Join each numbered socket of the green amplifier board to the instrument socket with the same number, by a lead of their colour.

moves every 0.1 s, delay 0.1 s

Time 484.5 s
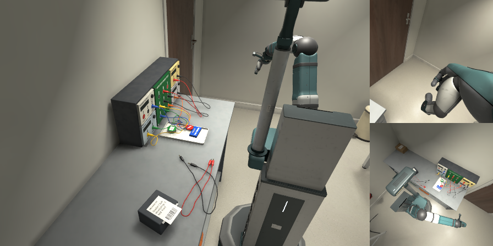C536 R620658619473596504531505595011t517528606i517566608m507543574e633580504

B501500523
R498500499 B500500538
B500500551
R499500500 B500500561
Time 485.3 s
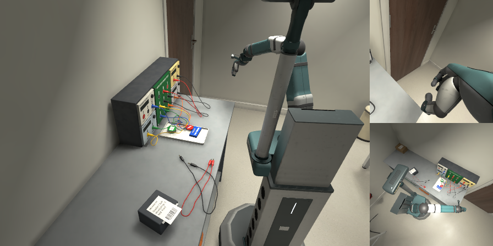C536 R575659610473596497505505600011t517528606i517566608m507543574e618580503

B500500564
B500500555
B500500544
B500500531
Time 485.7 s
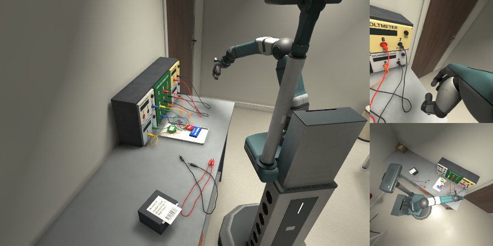C536 R545659597474596491486505599011t517528606i517566608m507543574e607580500

R501500500 B500500516
R502500501
hold
hold
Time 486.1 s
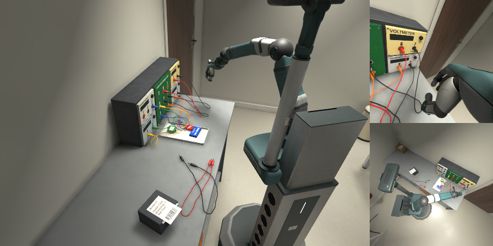C536 R536659591475596490480505598011t517528606i517566608m507543574e604580498

hold
R497502492501497499500
R494505482503492498500
R490508470505487496500
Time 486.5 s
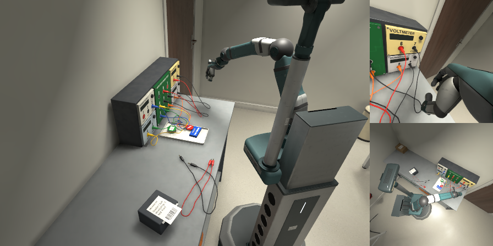C536 R536659590475596490478504598011t517528606i517566608m507543574e604580498

R486511460506483495500
R484514452508480494500
R482515447509478494500
R481515445509477494500
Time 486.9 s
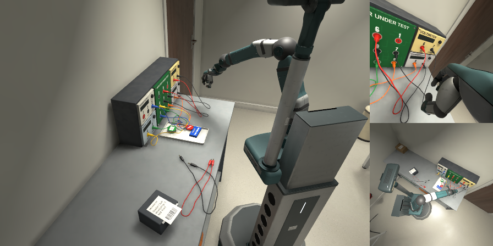C536 R531664574484599495455498589011t517528606i517566608m507543574e605576490

R480515444509476494500
R480515444510476495500
R481515443510475495500
R481516442511475495500
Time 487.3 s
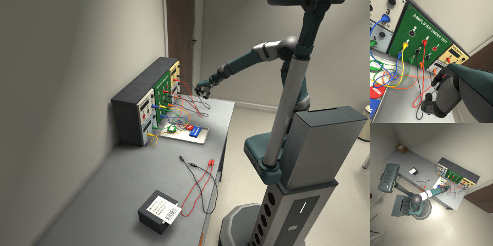C536 R524671551493600506426491567011t517528606i517566608m507543574e606574482

R480516443511475496500
R480516442511474496500
R481516442511474497500
R482516442511475498500
